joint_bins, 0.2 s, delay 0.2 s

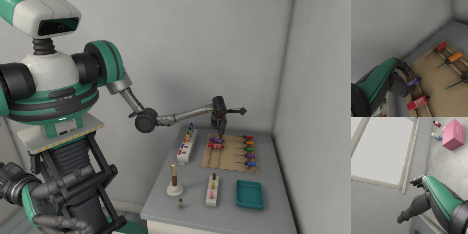R joints 0 10 0 125 32 -35 93, 536 -148 301, 59 79 17, 79 -53 -31, 96, tips 15 -12 123, 21 106 124, 4 106 125, -13 107 122, -28 104 102. L joints 24 13 36 84 141 101 -108, 355 598 53, -2 -2 -100, 51 -86 1, 28, tips 15 -25 124, 24 -68 125, 6 -68 125, -10 -40 66, -21 -39 59. Torso joints 312. Base. Camera 896 -253 610, -65 64 -42, 72 70 -4

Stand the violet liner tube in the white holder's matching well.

128 128 128 128 128 128 128 255 128 128 128 128 128 128 128 128 128 128 128 128 128 128 128 127 127 128 124 128 124 131 74 128 128 128 128 128 128 128 128 128 128 128 128 128 128 128 128 128 128 128
